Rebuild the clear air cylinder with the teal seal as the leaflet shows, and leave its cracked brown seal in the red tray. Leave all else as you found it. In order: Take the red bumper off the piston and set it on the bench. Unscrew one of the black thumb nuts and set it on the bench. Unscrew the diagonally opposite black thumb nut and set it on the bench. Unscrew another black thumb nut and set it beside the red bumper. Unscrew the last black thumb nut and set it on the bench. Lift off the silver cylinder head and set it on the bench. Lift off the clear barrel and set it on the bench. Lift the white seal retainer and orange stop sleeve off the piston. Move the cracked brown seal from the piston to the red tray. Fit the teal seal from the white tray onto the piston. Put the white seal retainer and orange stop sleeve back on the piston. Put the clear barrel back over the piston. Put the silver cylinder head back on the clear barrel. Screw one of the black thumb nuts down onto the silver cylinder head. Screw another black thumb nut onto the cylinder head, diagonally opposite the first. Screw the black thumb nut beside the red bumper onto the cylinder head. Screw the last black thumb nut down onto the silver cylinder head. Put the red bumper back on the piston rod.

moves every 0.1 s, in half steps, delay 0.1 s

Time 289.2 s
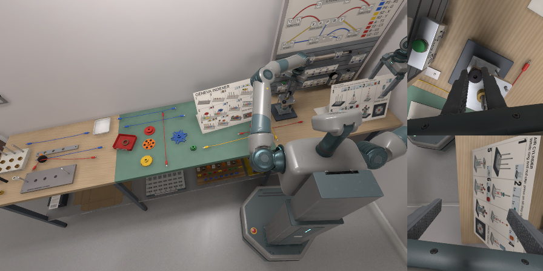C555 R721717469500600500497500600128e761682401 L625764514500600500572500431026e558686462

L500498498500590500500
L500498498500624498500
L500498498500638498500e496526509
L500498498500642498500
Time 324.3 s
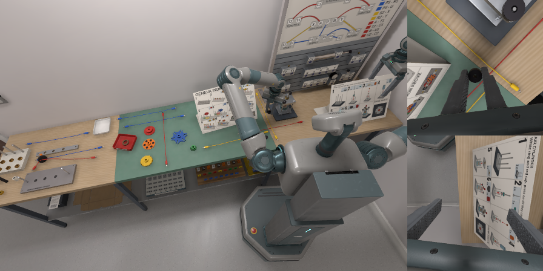C555 R722717469500600500497500600128e761682401 L588771481500600500591500458025e514672451

L603410536502358500500e623432487
L613430540500358500500e636448491
L620450543500358498500
L630470547502358500500
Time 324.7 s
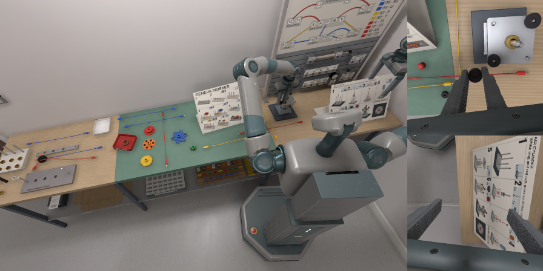C555 R722717469500600500497500600128e761682401 L605758488499600499593501537025e533660448

L630486547502364500500
L607506539502390500500e627522506
L574522526502422498500e581536515
L538522513502456498500e538532515
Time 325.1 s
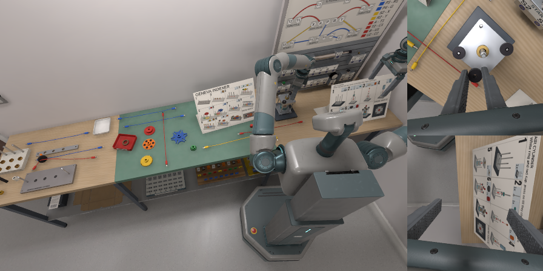C555 R722717469500600500497500600128e761682401 L625756495499600499545501589025e558658448

hold
hold
hold
hold
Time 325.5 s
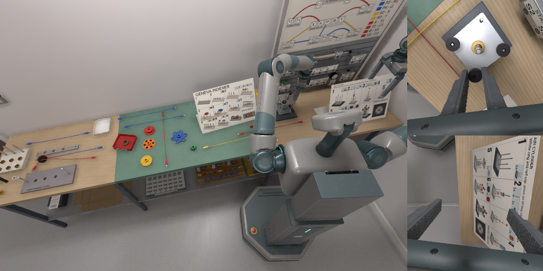C555 R721717469500600500497500600128e761682401 L628758496500600500533500594025e563662450

hold
hold
L498510498
L498520498
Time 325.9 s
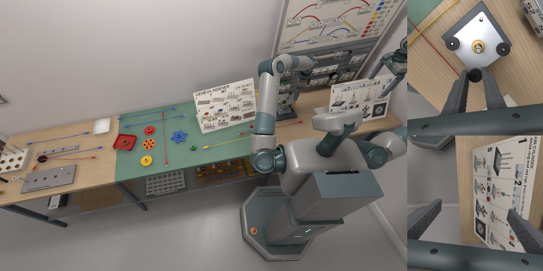C555 R722717469500600500497500600128e761682401 L629758496500600500533500594025e563662450

L498530498
L498530500
L496520499
hold
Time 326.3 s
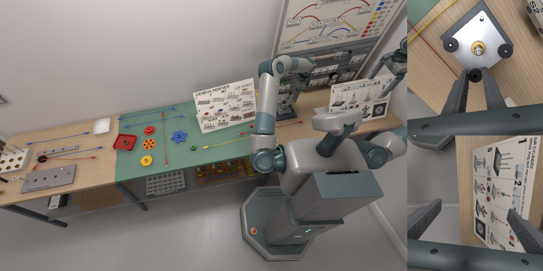C555 R721717469500600500497500600128e761682401 L629763497500600500533500594025e563663451

hold
hold
L498500498500546498500
L500500498500590498500
L498500498500626498500
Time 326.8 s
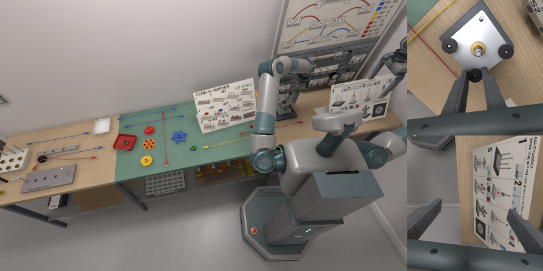C555 R722717469500600500497500600128e761682401 L628764497500600500538500593025e563664451

L498500498500638500500
L498500498500642500500
L499500496500644500500
L499500496498644498500
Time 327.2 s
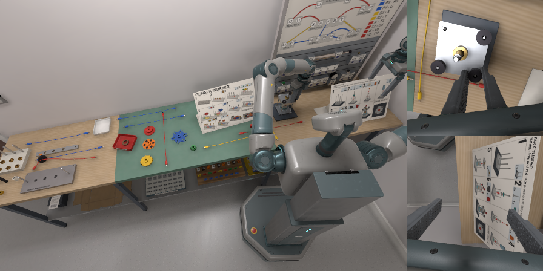C555 R722717469500600500497500600128e761682401 L628764497499600500590500544025e558670456

L499500496498644500500e481546523
L499500496498644500500
L499500496498644500500
L498500498498644500500
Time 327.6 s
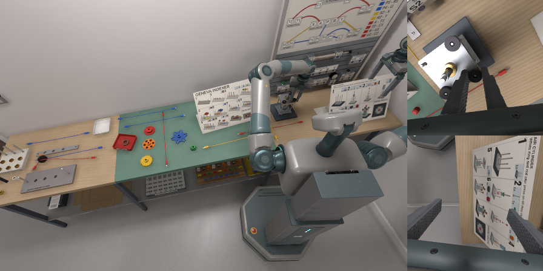C555 R722717469500600500497500600128e761682401 L629764497500600500590500456025e553679460

L498500498498644500500
L498500498500644500500e493538515
L498500498500644500500
L498500498500644500500
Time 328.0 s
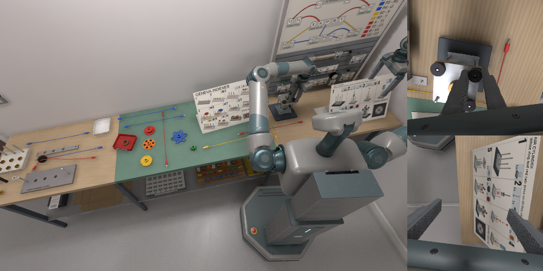C555 R722717469500600500497500600128e761682401 L629764497500600500539500408025e552683462

L498500498498644500500
L498500498498644500500
L498500498500644500500e498532510
L498500498500644500500
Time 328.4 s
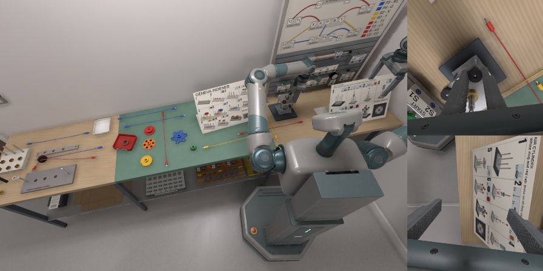C555 R722717469500600500497500600128e761682401 L629764496500600500451500413025e550690464

L498500498500646500500
L498500498498644500500
L498500498498644500500
L498500498500644500500e503524507
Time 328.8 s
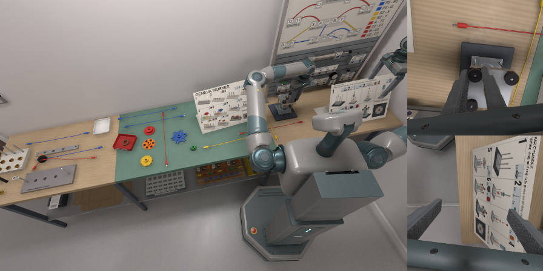C555 R722717469500600500497500600128e761682401 L629764496500600500406500467025e549693465

L498500498500636500500
L498500498500598500500
L498500498500556500510
L498500498500522500509
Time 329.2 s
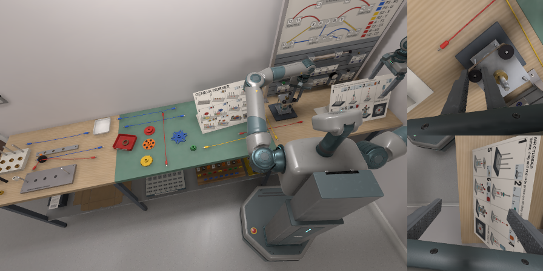C555 R722717469500600500497500600128e761682401 L629764496500600500410500543025e549697466

hold
hold
L498498498500492500500
L498498500500454500500
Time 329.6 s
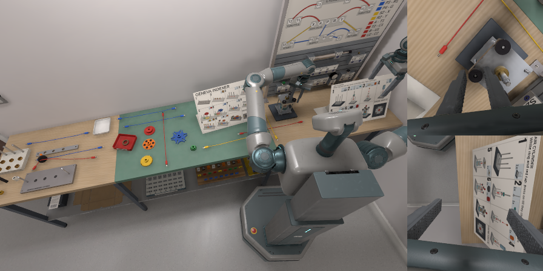C555 R722717469500600500497500600128e761682401 L629764496500600500412500548034e549697466

L498498500500412500500
L498496498500378500500
L498496498500364500500e507476493
L498496498500360500500
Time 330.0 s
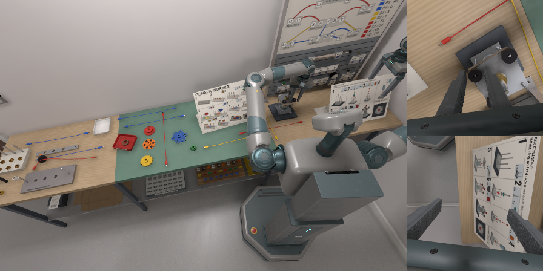C555 R722717469500600500497500600128e761682401 L629764497500600500400500502034e549695465

L496498497500358500500
L498498498500356500500
L498498498502356500500
L498498498502356500500
